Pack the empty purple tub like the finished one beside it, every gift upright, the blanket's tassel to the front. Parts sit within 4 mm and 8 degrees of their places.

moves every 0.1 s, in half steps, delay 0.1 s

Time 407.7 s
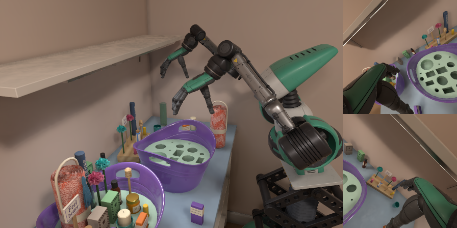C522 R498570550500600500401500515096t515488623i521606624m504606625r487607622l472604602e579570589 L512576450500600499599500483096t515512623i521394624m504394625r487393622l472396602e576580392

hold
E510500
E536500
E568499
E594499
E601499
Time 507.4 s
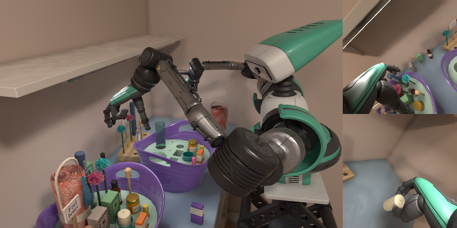C522 R515606568501600502483498599029t515524624i524568625m506568625r490542556l478541551e598568578 L461576424500600499594500467096t515512623i524395624m506394625r490460566l478461560e523562348

R471466390498490500500e439442471
R471466390500490500500e440428459
R471466390500490500500e445416447
R473470391500490498500e447418439
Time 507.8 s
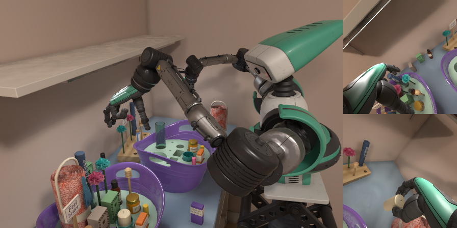C522 R509599546501600502476498597029t515524624i524568625m506568625r490542556l478541551e585557572 L461576425500600499594500467096t515512623i524395624m506394625r490460566l478461560e523562348

R473476391500490500500e449424431
R480492389498490500500e447444433
R490510389498492500500e447464441
R502526390498492500500e451468439
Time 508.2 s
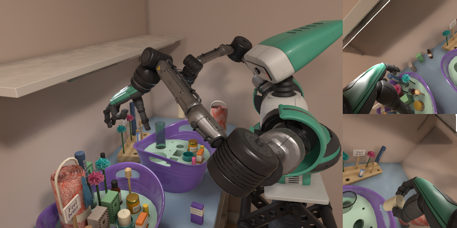C522 R505596524502600503470498595029t515524624i524568625m506568625r490542556l478541551e575542558 L461576424500600499594500467096t515512623i524395624m506394625r490460566l478461560e523562348

R510534390500492500500e455466432
R514534391500494500500e453474430
R516534389e447488429
R515536395498496498500e448498429
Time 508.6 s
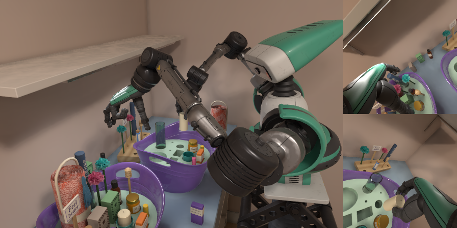C522 R506603501502600503466497594029t515524624i524568625m506568625r490542556l478541551e565536545 L461576424500600499594500467096t515512623i524395624m506394625r490460566l478461560e523562348

R515540403e451502431
R512538425
R509534450
R503532474
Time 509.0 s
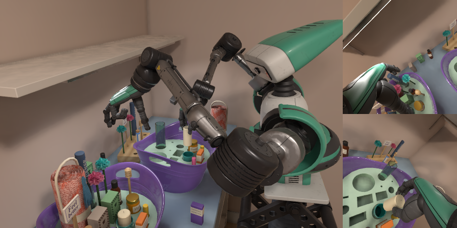C522 R509611484502600503464498593029t515524624i524568625m506568625r490542556l478541551e555536531 L461576424500600500594500467096t515512623i524395624m506394625r490460566l478461560e523562348

R503534488
R500528496
hold
R500502500
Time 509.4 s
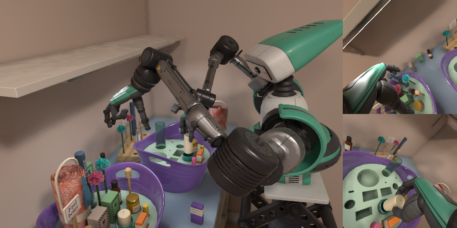C522 R509617481502600503464498593029t515524624i524568625m506568625r490542556l478541551e551539527 L461576424500600500594500467096t515512623i524395624m506394625r490460566l478461560e523562348

Rt502512498r500501500
hold
hold
hold
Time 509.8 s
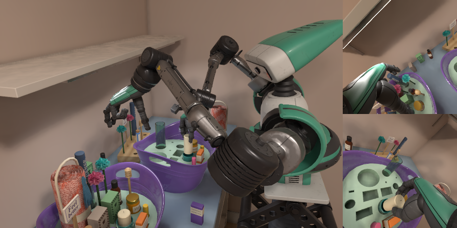C522 R509617481502600503464498593029t516524625i524568625m506568625r490543556l478541551e551539528 L461576424500600500594500467096t515512623i524395624m506394625r490460566l478461560e523562348

R502502502
R502506504
R502510504
R500514502
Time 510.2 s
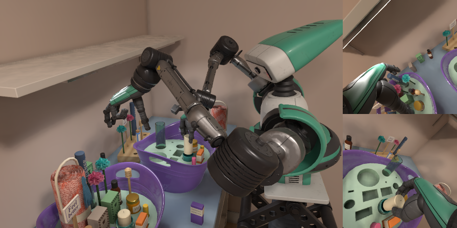C522 R510618481502600503464498593029t516524625i524568625m506568625r490543556l478541551e551539528 L461576424500600500594500467096t515512623i524395624m506394625r490460566l478461560e523562348

R500518500
R500526500
R502546500
R502562500e479524487
